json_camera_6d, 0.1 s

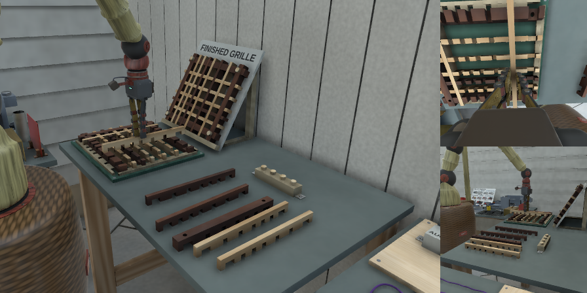R -261 -49 1225, -2 93 37, 62 30 -72, 11. Base. Camera 1386, 2 -92 -39
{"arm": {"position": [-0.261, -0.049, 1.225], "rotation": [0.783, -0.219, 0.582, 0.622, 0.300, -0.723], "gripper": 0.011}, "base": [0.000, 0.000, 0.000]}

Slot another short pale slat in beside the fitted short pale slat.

{"arm": {"position": [-0.296, -0.066, 1.266], "rotation": [0.783, -0.222, 0.582, 0.622, 0.309, -0.719], "gripper": 0.000}, "base": [0.000, 0.000, 0.000]}
